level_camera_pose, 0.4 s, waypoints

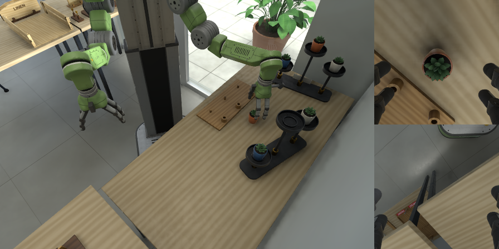R -334 689 567, 0 100 0, 97 0 22, 126, tips 18 -74 147, 18 74 147, -18 74 147, -18 -74 147. L 305 824 749, 0 100 0, 6 0 -100, 111, tips 19 64 147, 18 -63 147, -18 -63 147, -18 64 147. Base. Camera 930, -2 79 62, 100 2 0
R416672392500600500597500522126t500500500i500500500m500500500r500500500 L576706437500600500506500400111t500500500i500500500m500500500r500500500 B500500500

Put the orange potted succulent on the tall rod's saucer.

L576707437500600500506500400108t499497500i500503500m500502500r500498500
